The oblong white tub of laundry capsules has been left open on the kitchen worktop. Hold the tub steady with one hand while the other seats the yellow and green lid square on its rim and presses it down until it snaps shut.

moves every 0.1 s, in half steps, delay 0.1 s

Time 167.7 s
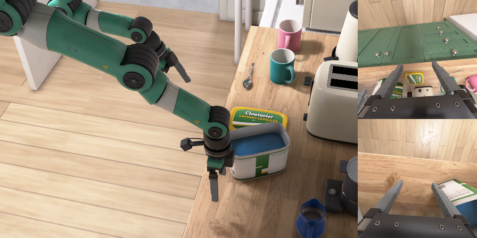C545 R503810492501600500529500596080e459706499 L482809588546588486529500596080e398738613

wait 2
R503502497500500497500
R509506495499500496500
R515512490498500491500
R521518484497500487500
R523522477497500481500e465548496
R527522474497500479500e456556496
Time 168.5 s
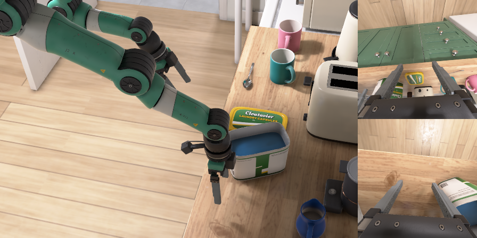C545 R505811490505600499529500596080e457709499 L482809588546588486529500596080e398738613

R526520469495500476500e446566496
R526516466493500471500e435572498
R521510463492500470500e423576500
R515504463491500465500e413578504
R507494462490500467500
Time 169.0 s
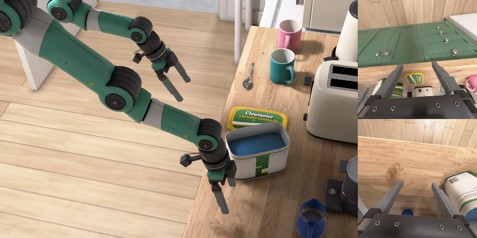C545 R510815484521598495529498596080e448720498 L482809588546588486529500596080e398738613

R500484463488500465500
R491472465488502465500
R484464469488502465500
R478456472488502468500
R473450475488500471500
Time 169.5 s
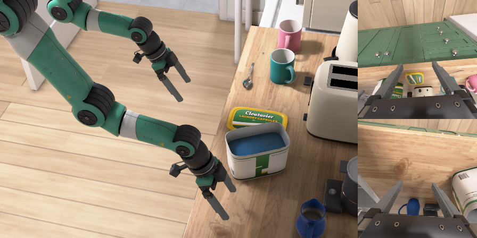C545 R508810477544589488529499596080e426736501 L482809588546588486529500596080e398738613

R472448480488500474500
R471448482489500475500
R473452487490502479500
R477458488491502484500
R482466492494502487500
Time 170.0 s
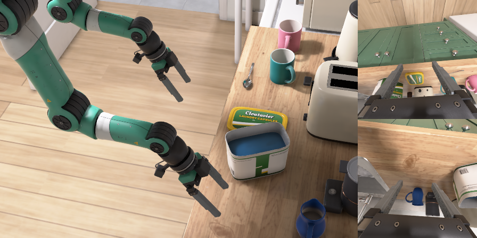C545 R503801474556581482529501596080e413740504 L482809588546588486529500596080e398738613

R488478495
hold
hold
hold
hold
R493484519500494494500 L518502493499500498500
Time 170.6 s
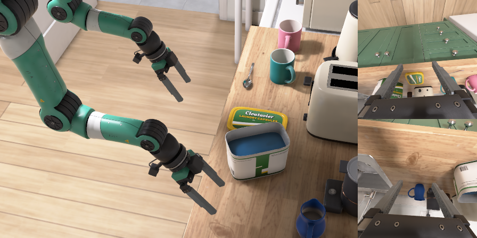C545 R501798473559578480530502595080e408742505 L482809588546588486529500596080e398738613

R485466540501486489500 L537504484499502496500
R473440569501476480500 L566506472498502494500
R464420590502468475500 L585506463498504491496
R457406606502462469500 L602508456496504490500
R455400616502460466500 L612508452495504488500
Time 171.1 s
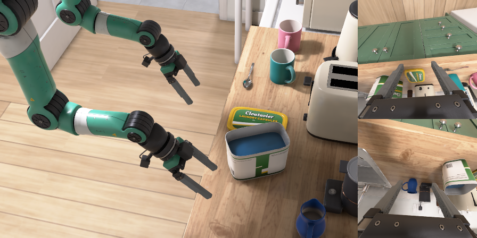C545 R498789483568572488519499598080e399743508 L491810584549586485530500595076e404740612

R452396621504458465500 L617508448495504488500
R450394623505458464500 L620508449497504487497
R449392624505456464500 L618508447497504487500
R449392624504456462500 L620508449497504487500
R448392623504456462500 L618508450495504488500
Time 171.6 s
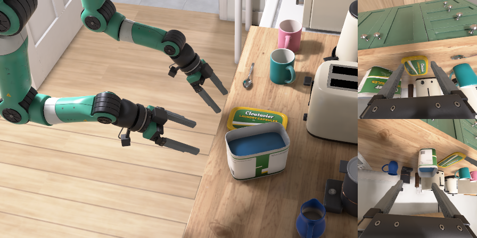C545 R489770505583555509492496600080e380741513 L513812574555582481533500594073e423743606

R448392623504456462500 L617508451495504488500
R451398614505456464500 L608506454495504488500
R455408603505458466500 L595506460496504490497
R463430583501468480500 L573504468498504491500
R472452562497480497500 L550502478
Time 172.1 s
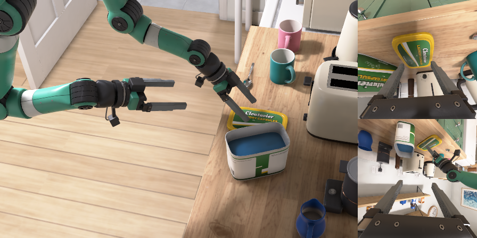C545 R480751527587536533465499594080e366737514 L534814565560577477535500594072e443740598

R482472537 L529500488
hold
hold
L502500499
hold
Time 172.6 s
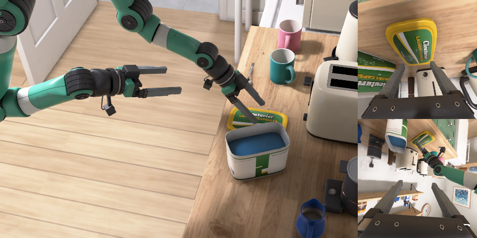C545 R477747533585537538459500591080e365737511 L539814563561576476536500593070e451737596

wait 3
L500518500
L500534500
L500546500
L500546500
L500534500
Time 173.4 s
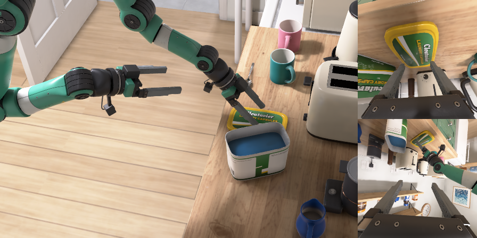C545 R477747533585537538459500591080e365737511 L539818562561576476536500593070e456735594

L497520500
L482510500500496500500
L462506499500492500500
L445506498501488502500
L433506500500486503500
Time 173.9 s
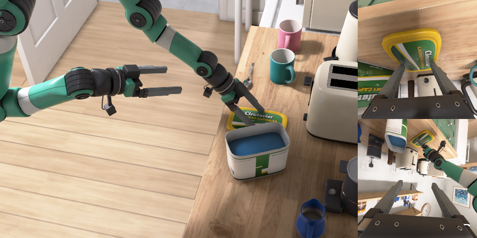C545 R477747533585536538459500591080e365737511 L538821562562575477535500594070e456735593

L431506500500486503500
L429506501500486503500
L428506499501486502500
L432506498500484503500
L436506500501486502500
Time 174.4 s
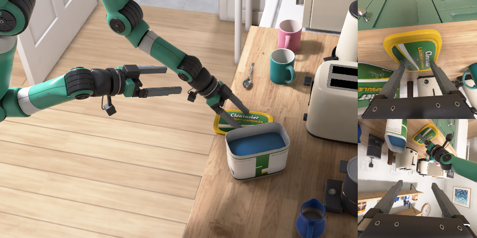C545 R477747533585537538459500591080e365737511 L526821562564575482527500596070e442740596

L445504500498488501500
L459494501
L473480502503496500500
L483468504510504494500
L487456506520512483500
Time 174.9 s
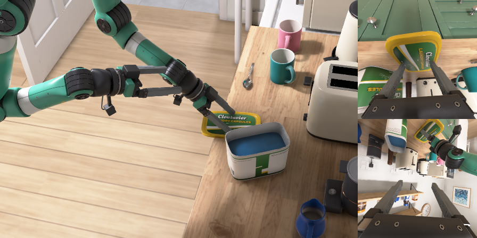C545 R477747533585537538459500591080e365737511 L517821562565575487520500598070e433742599

L481454509529518475500
L479452510533522468497
L477456510535524467500
L477460510536526466500
L475464511536526466500
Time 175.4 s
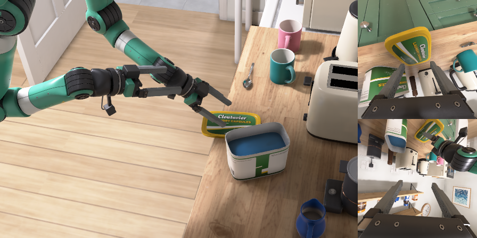C545 R477747533585537538459500591080e365737511 L513812563574567491529480594070e426743603

L475464511536526466494
L474464510536526466500
L471466509536526466497
L471466509536526466500
L470466508536526466497
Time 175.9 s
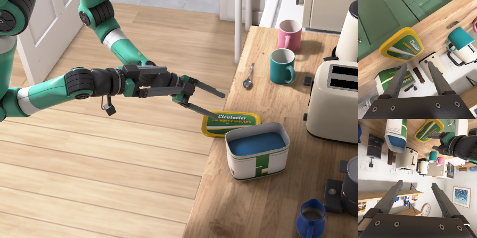C545 R477747533585537538459500591080e365737511 L508806565585551492537452580058e420743609

L470466508536526466500
L471464507536526466496
L470466508536526466500
L470466508538526467497
L468466506536524466500
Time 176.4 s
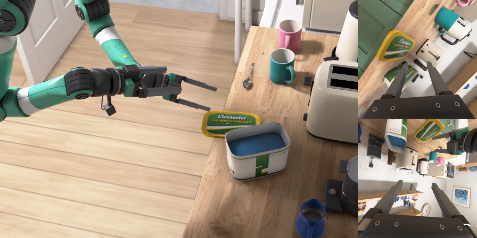C545 R477747533585537538459500591080e365737511 L503799567593534487535427559051e417742615

L468466506536524466497
L467466505536526466500
L467466505536526466497
L467466505538526467500
L467466505536526466496
